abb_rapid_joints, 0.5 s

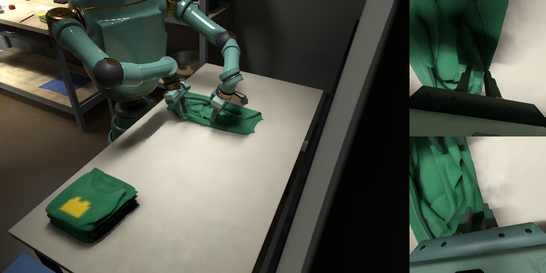R joints 86 5 -111 109 -153 85 70, 367 57 34, 28 14 -95, 36 -93 -4, 26. L joints 69 23 -72 75 119 -117 108, 490 127 44, -28 -10 -95, 35 -94 -1, 29. Torso joints 319. Base. Camera 1208 -591 763, -57 52 -63, 67 74 1
T_ROB_R: MoveAbsJ [85.9,4.7,-111.4,109.1,-153.3,85.2,70.0], vmax, fine, tool0;
T_ROB_R: g_MoveTo 25.5;
T_ROB_L: MoveAbsJ [69.2,23.5,-71.7,74.7,118.7,-117.4,107.8], vmax, fine, tool0;
T_ROB_L: g_MoveTo 29.4;
Set_torso [318.7];
Set_base [0.0,0.0,0.0];

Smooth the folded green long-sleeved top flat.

T_ROB_R: MoveAbsJ [82.6,8.6,-110.0,108.5,-153.6,79.4,69.9], vmax, fine, tool0;
T_ROB_R: g_MoveTo 22.5;
T_ROB_L: MoveAbsJ [67.2,21.6,-70.9,71.8,116.0,-117.6,106.8], vmax, fine, tool0;
Set_base [0.0,-0.1,0.0];
